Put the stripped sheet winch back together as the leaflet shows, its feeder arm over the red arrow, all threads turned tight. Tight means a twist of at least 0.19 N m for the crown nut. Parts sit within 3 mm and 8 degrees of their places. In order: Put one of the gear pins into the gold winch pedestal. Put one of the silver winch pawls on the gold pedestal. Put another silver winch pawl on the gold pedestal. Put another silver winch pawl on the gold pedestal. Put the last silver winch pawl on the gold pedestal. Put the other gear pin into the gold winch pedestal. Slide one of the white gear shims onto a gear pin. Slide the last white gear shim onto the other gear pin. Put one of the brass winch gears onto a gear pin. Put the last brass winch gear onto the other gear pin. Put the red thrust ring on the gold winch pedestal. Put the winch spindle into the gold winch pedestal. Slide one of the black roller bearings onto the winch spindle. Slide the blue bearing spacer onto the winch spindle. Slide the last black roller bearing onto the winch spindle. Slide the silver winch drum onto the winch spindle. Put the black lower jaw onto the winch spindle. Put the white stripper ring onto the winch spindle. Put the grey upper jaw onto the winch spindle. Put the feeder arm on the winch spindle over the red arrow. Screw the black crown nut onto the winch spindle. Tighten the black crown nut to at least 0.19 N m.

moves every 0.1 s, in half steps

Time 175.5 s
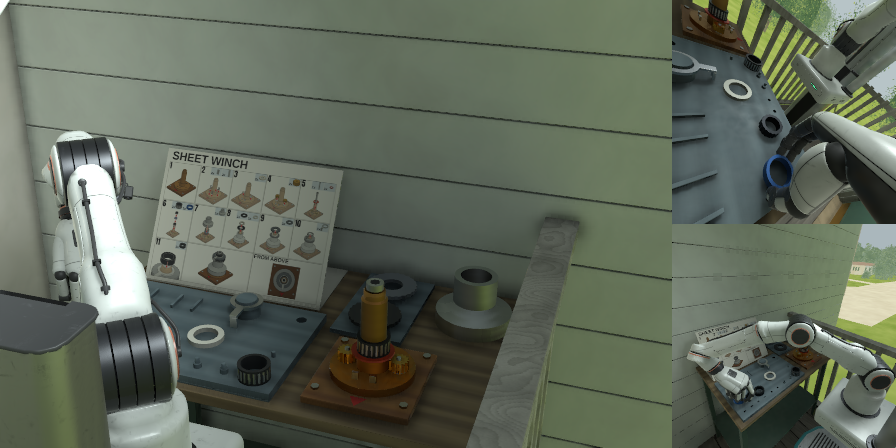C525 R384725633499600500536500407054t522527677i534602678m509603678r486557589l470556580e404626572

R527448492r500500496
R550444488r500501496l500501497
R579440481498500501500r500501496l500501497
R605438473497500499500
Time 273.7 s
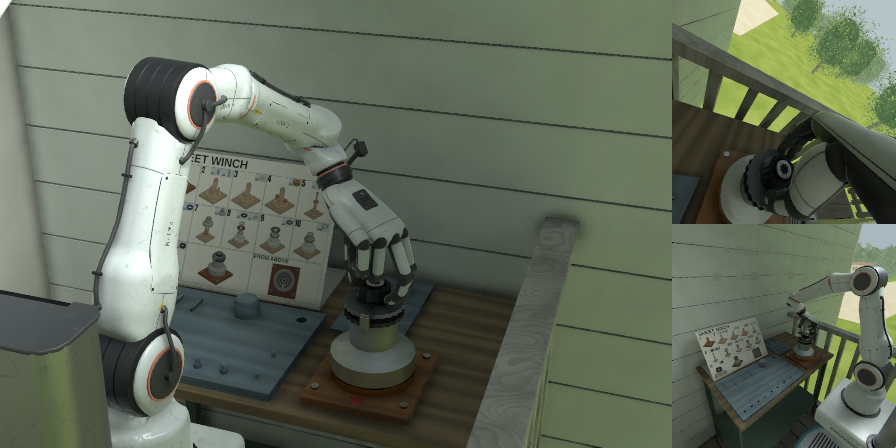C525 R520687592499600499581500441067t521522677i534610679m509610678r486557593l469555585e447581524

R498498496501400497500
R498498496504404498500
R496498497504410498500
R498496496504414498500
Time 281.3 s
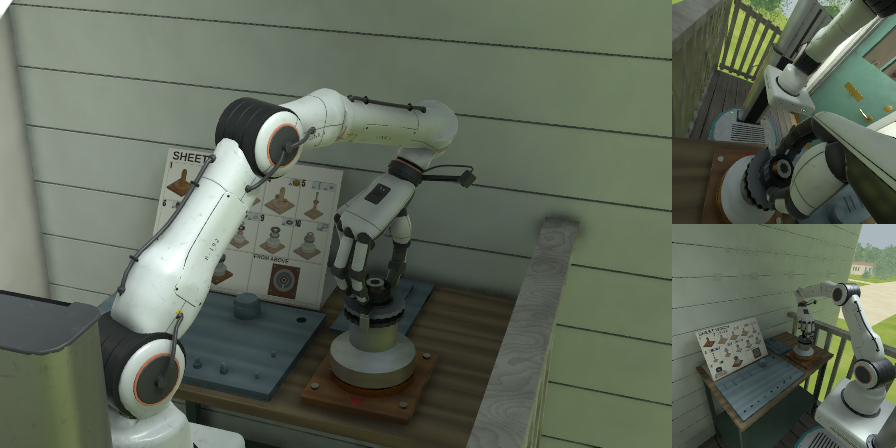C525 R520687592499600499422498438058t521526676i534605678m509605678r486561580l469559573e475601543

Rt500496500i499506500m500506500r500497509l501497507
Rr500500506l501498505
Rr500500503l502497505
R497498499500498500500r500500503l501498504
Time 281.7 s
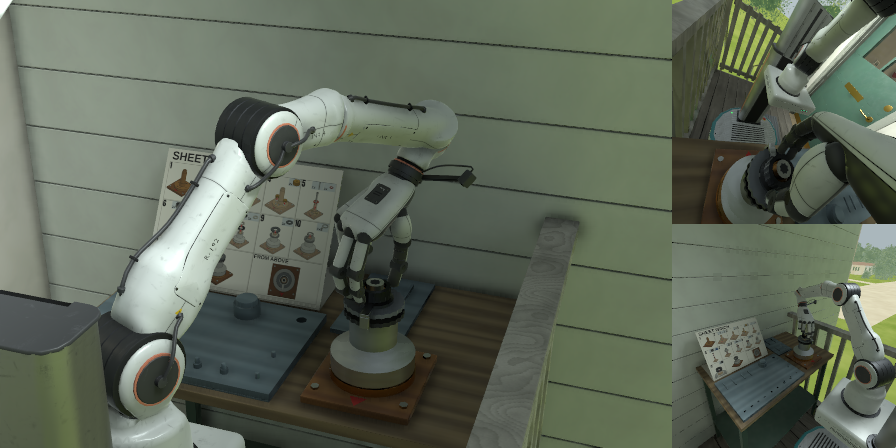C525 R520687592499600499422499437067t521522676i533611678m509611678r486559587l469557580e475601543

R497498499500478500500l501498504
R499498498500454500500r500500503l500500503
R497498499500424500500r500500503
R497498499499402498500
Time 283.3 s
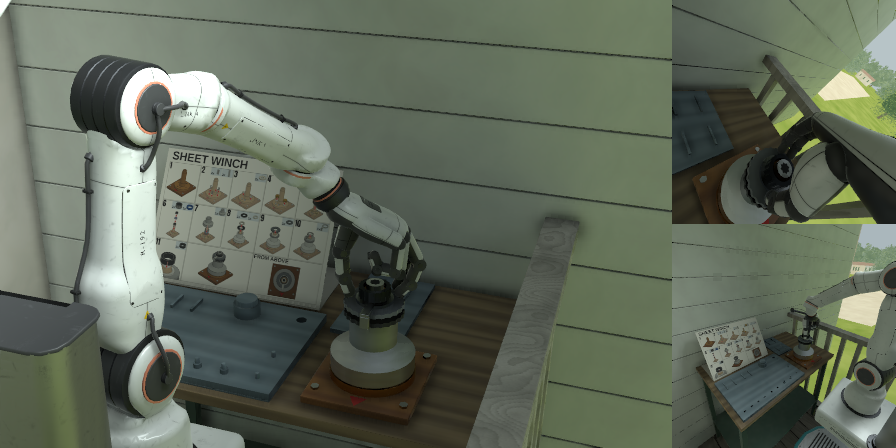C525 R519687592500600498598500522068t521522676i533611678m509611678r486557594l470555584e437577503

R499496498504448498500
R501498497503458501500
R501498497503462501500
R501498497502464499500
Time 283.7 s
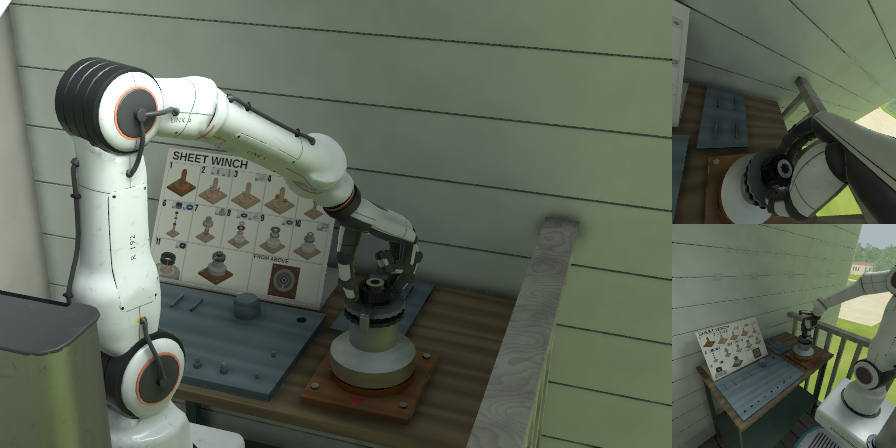C525 R519687592500600499584501554068t521522676i533611678m509611678r486557594l470555584e435576499

R501498497502468499500
R502498499503470501500
R502498499503470501500
R502498499503472501500
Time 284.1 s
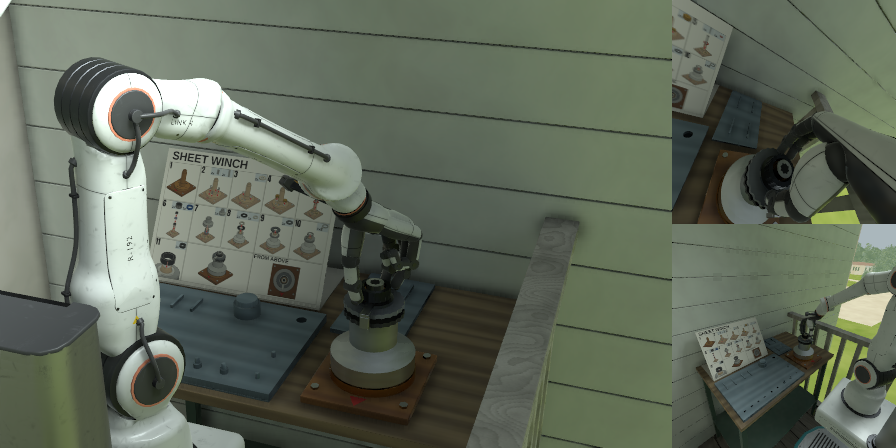C525 R519687592500600499568500573068t521522676i533611678m509611678r486557594l470555584e435576499

R501498497503472501500
R499500498501470502500
R499500498500464500500
R500500500500460500500
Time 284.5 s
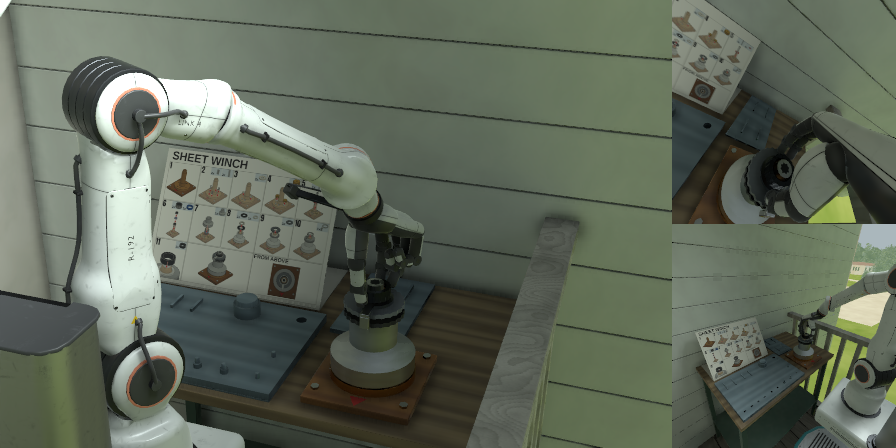C525 R519687592501600500549500587068t521522676i533611678m509611678r486557594l470555584e437576500

R502498499501460502500
R502500499502456504500
R500498500503446501500
R500498500501438502500
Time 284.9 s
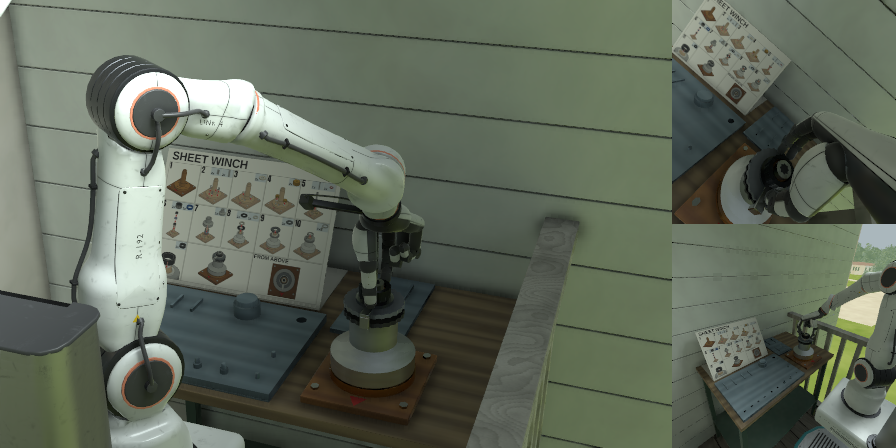C525 R519687592501600501515499599068t521522676i533611678m509611678r486557594l470555584e443577504

R500500500499434503500
R502502499499420503500
R501502497499408503500t500502501i500498500m500498500
R501500497497402504500t500505501i500494500m500495500
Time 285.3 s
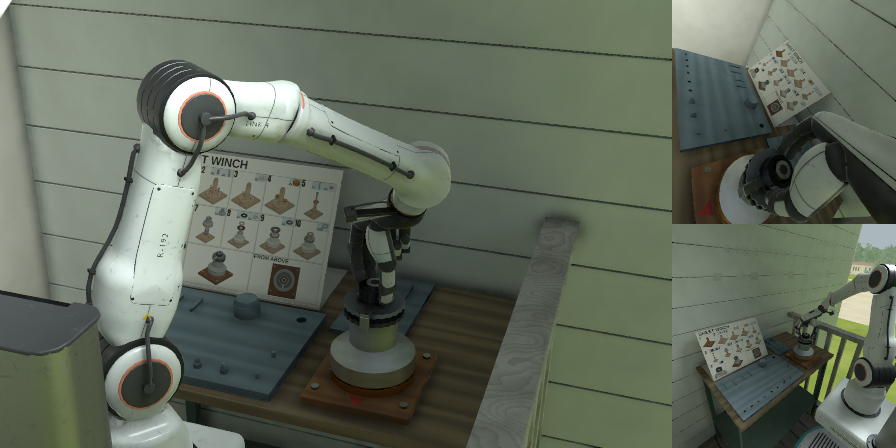C525 R520687592501600501466499594068t521522676i533611678m509611678r486557594l470555584e458581513

R499500498497396504500t500505500m500495500
R499502498497406504500t500505500i500494500m500495500
R499502498495428504500t500505500i500494500m500495500
R499500498495456504500t500504500i500494500m500495500
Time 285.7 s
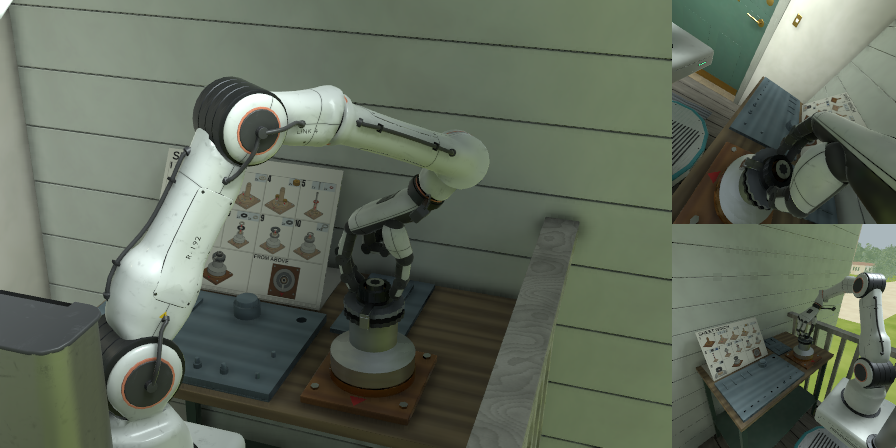C525 R520687592500600502410499543054t521528677i534603679m509603678r486557594l470555584e472590524

Rt500500499i500499500m500495500
R499500498496498502500t500502499i500497499m500499499
Rt500508499i500495499m500498499r500500499l501500499
R499500498498518501500t501513498i499493498m500496498r500500496l501501496
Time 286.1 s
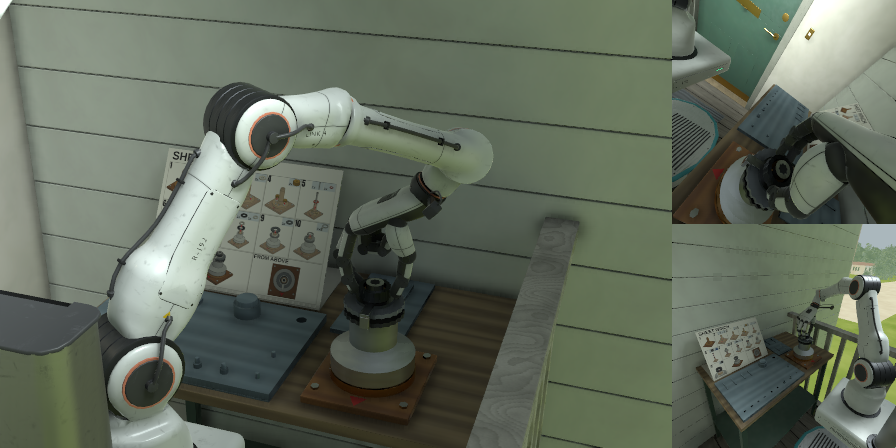C525 R520687593499600501407499536052t521528677i534602678m509601678r486557593l470555584e474592526

R498500496498544501500t501515498i499492499m500494499
R498498496500572500500r500500496l501501496
R498498496502594499500t502513498i499492499r500500496l501501497
R498498496502604499500r500501496l501501497
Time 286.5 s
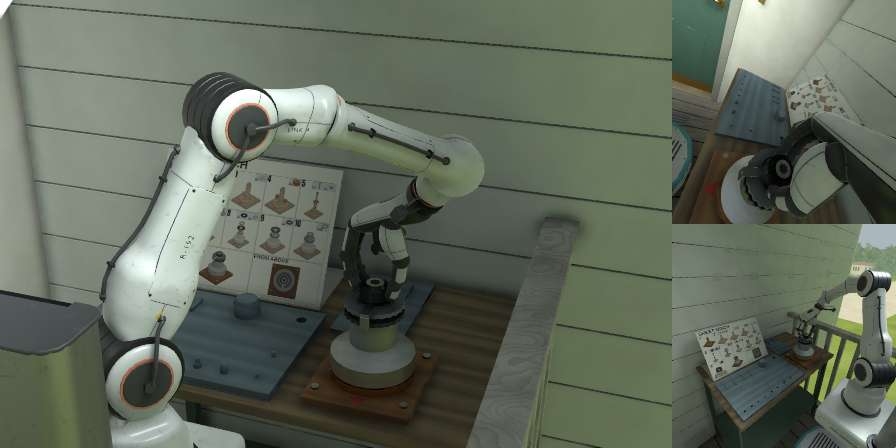C525 R520687593498600500435499576050t521530677i534601679m509601678r486557588l470557579e466585518

R496498497501602497500r500501496l500501497
R496498497503596496500r500501496l500501497
R496498497503582496500
R496498497502570495500r499501496l500501497
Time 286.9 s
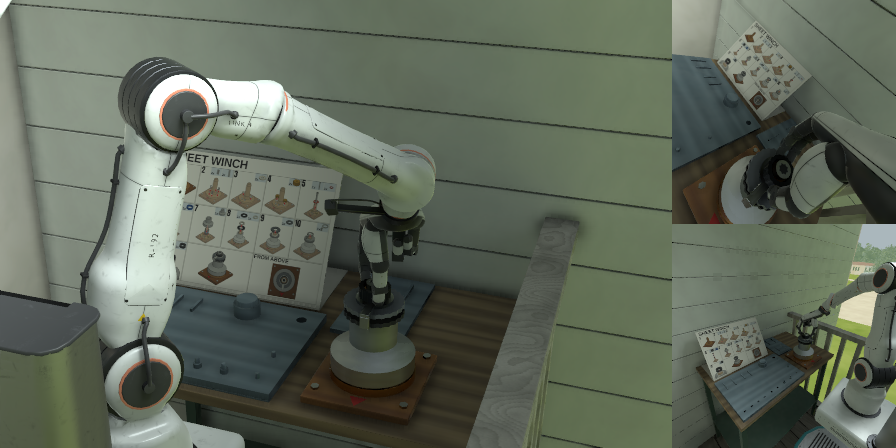C525 R520687592498600500492500600050t520530677i534601678m509601678r486558583l470558575e449578508

R496500497500566496500
R496500497501554497500
R496500497501544497500t503513498m500495498r500502499l500501499
R496500497499542498500
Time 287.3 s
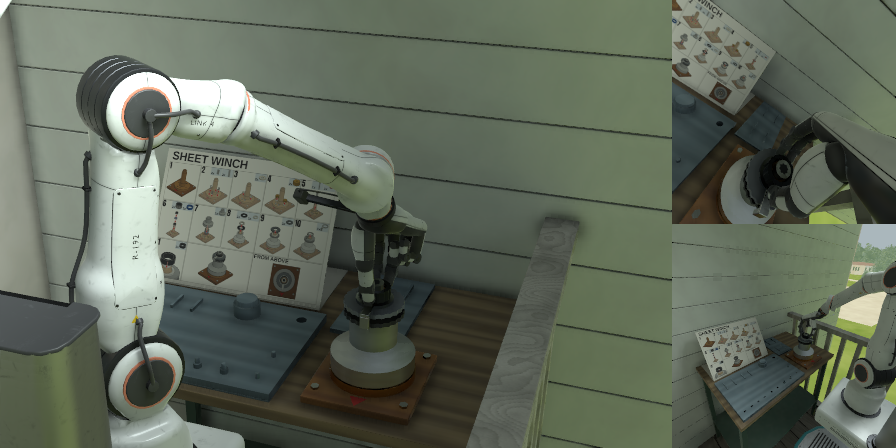C525 R520687592499600501537500593050t520530677i534601679m509601678r486559580l469559573e439577502

R497500499499540498500
R497500499499534498500
R497500499499530498500
R497500499499530498500
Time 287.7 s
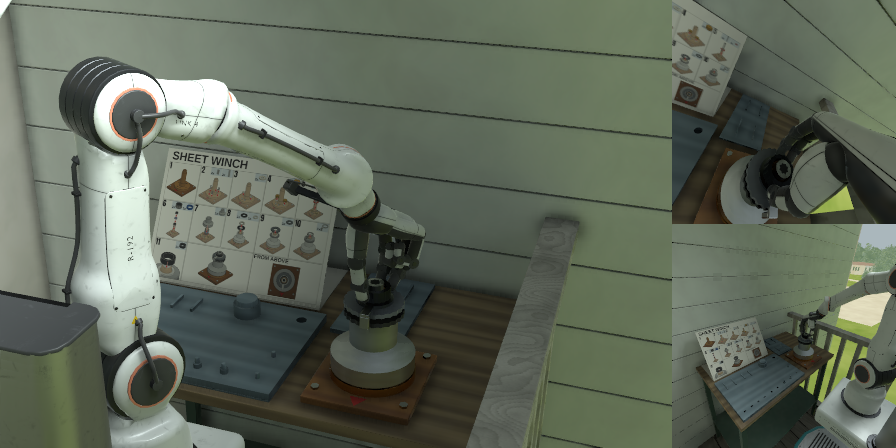C525 R520687592499600501563500578050t521530677i534601679m509601678r486560580l469560572e436576499

R496500500499530498500
R496500500499530498500
R497500499497530499500
R497500499497534499500
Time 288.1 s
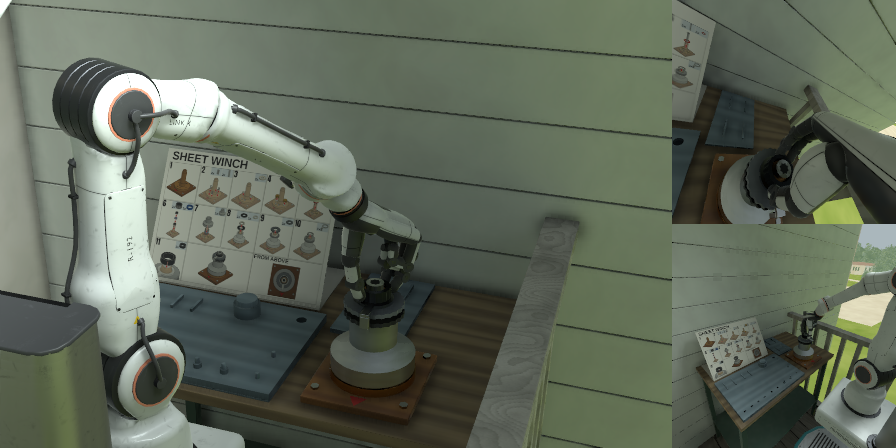C525 R520687592500600501579500561050t520530677i534601679m509601678r486560580l469560572e435576499

R497500499500536500500
R497500499500538500500
R498500501497540499500
R498500501497554499500
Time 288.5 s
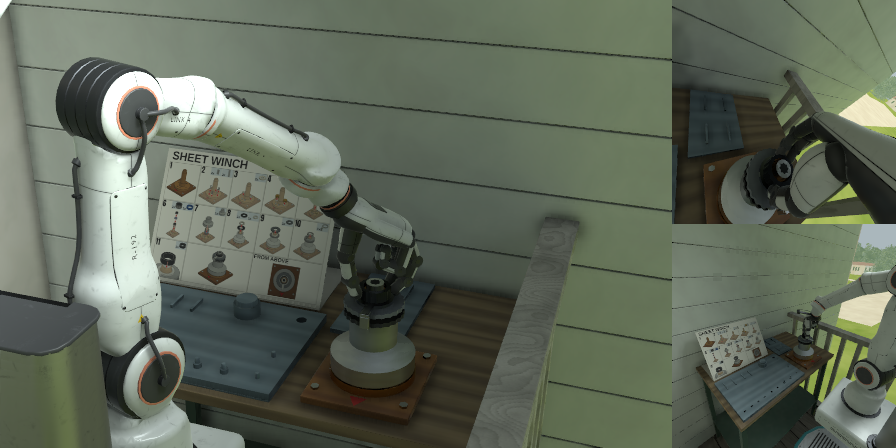C525 R520687592500600501593500536050t521530677i534601679m509601678r486560580l469560572e436576500

R498500501497572499500t504513498r499501499
R498500501497582499500
R498500501498590501500
R498500501498596501500
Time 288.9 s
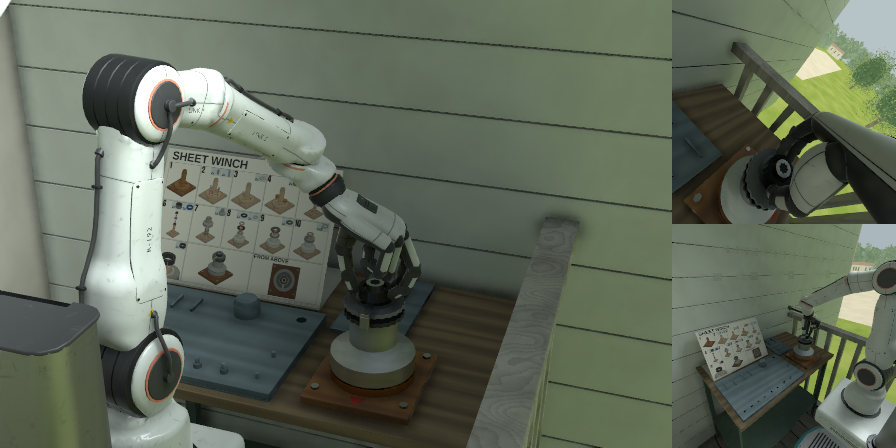C525 R520687592500600501597500477050t522530677i534601679m509601678r485561579l469560572e441578512

R501500502498600501500
R501500502498606501500
R501498502496608502500
R501500502497612504500
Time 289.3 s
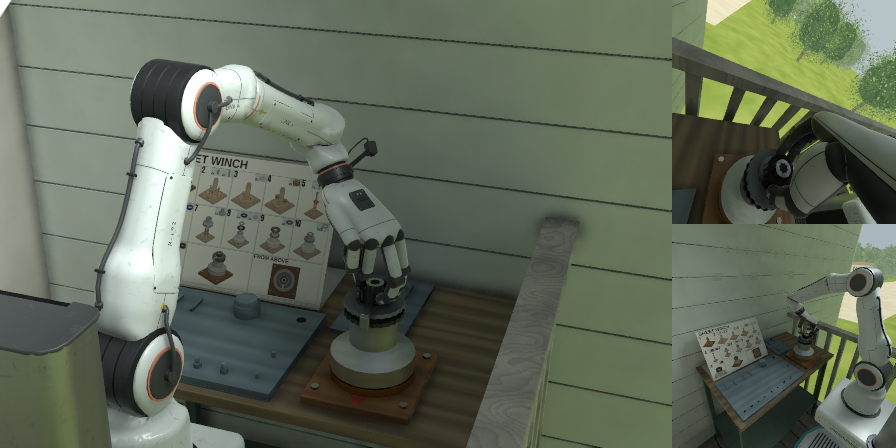C525 R519687592501600500554499416050t522530677i534601679m509601677r485561579l469560572e452585532

R501500502499614503500
R502498499499612503500
R502500499499612503500
R502500499501612502500t502512498
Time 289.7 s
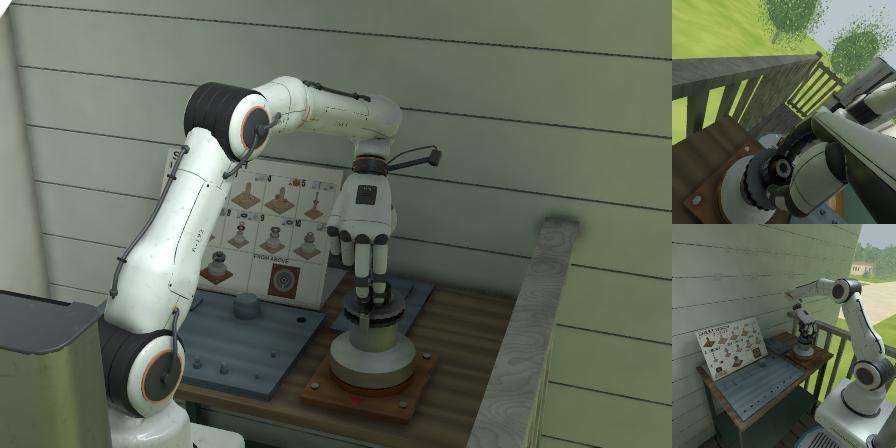C525 R519687592500600498473499404050t522530677i534601679m509601677r485561579l469560572e466597544

R501498497501600502500t501506499i499496499m500498499
R501498497501580502500t500499500i500501500m500501500
R501498497503552501500
Rt501498500i500502500m500501500
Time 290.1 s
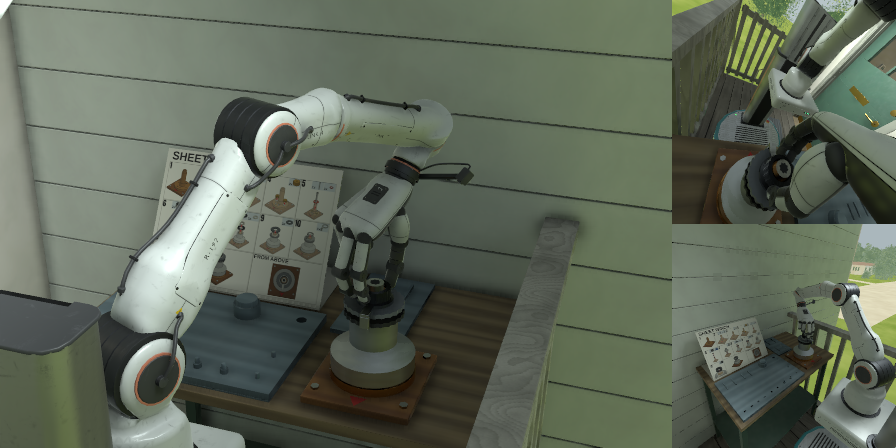C525 R520687592500600498423498436053t521528677i534603679m509602678r485561579l469560572e475601543

R499498498503504501500t501498500i500502500m500502500
Rt500497500i500503500m500503500
R499498498t500494500i500508500m500507500r500499502l500500503
Rt500495500r500497509l501497507
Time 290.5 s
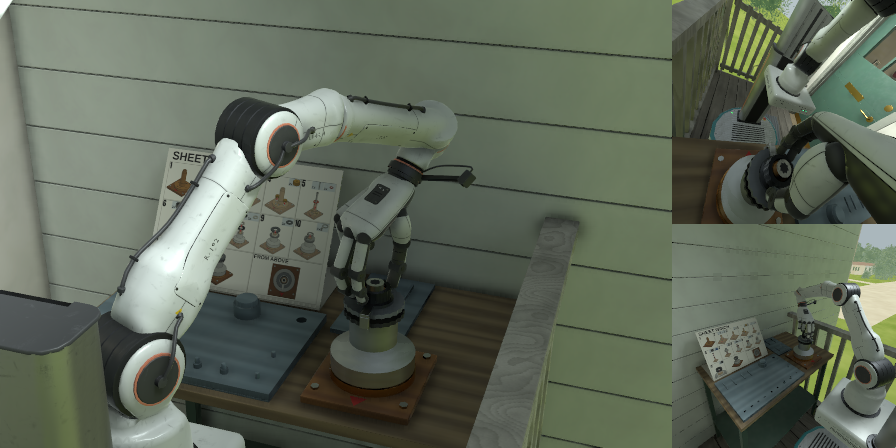C525 R520687592499600499422499437058t522526677i534606679m509605678r485561579l469560572e475601543

Rt500497500i500504499r500498506l502495507
Rl501497506
Rr500500503l500500504
R499498498500484500500i499500500l500501504
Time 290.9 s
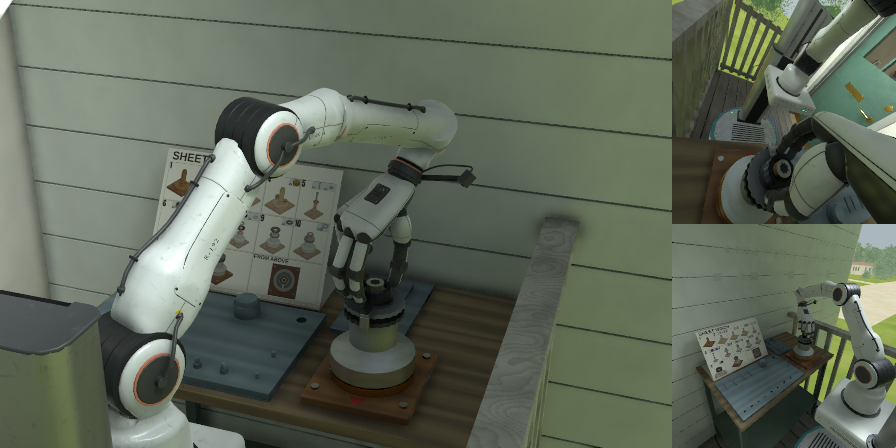C525 R520687592499600499422499437068t522522677i534611678m509610678r485558587l469556581e475601543

R499498498500460500500r500500503
R496498500500430500500t500501500r500500503l501500502
R496498497500406500500i500499500r500500503l501499501
R496498497499390498500
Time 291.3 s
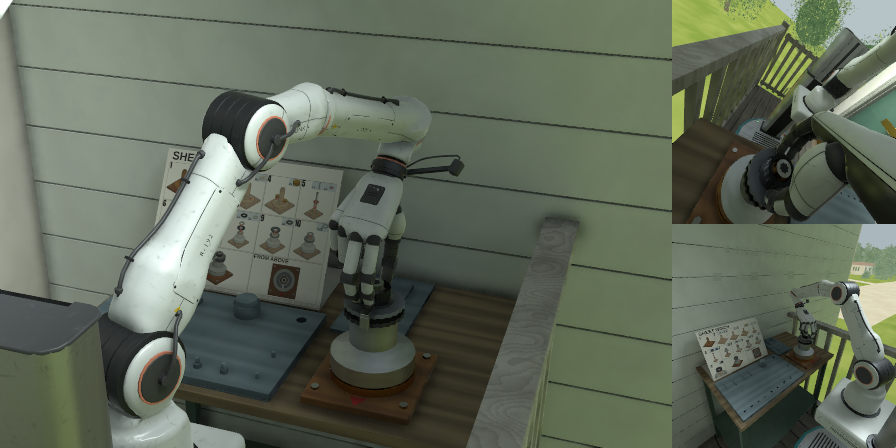C525 R520687592499600500451499413067t522522677i533611678m509610678r486558591l469556584e469598544

R497498499499386498500r500499502
R497498499499386498500
R499496498498386496500
R496496497498386496500
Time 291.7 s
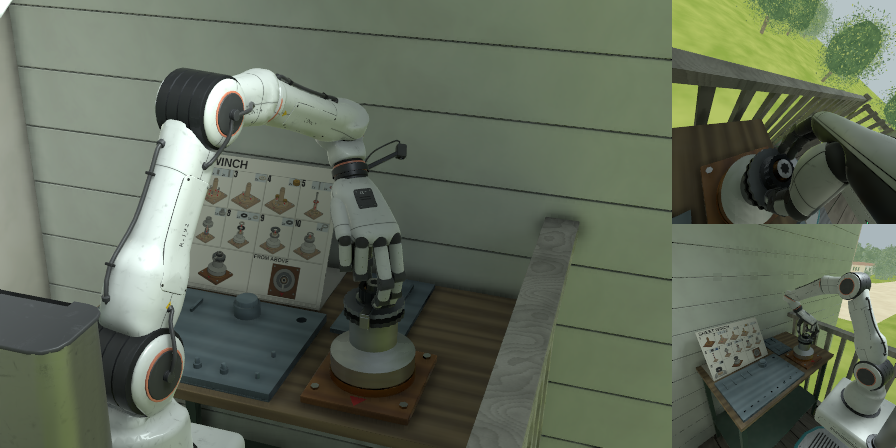C525 R520687592499600499543500410067t522522677i533610678m509610678r486557593l470555584e454587535

R497496499499390498500
R499496498501394497500
R499496498502398499500
R498498496502402499500
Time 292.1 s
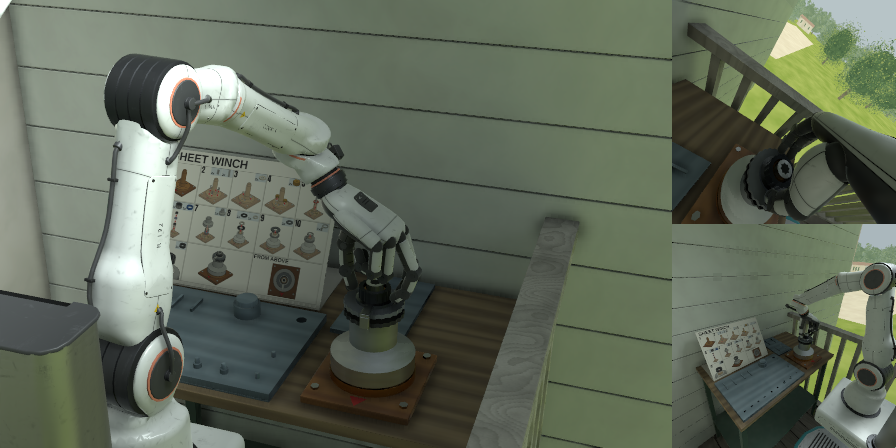C525 R520687592500600498595500468067t522522677i533610678m509610678r486557593l470555584e443579516

R498498496504408498500
R498496496504412498500
R498496496504424498500
R499496498504444498500
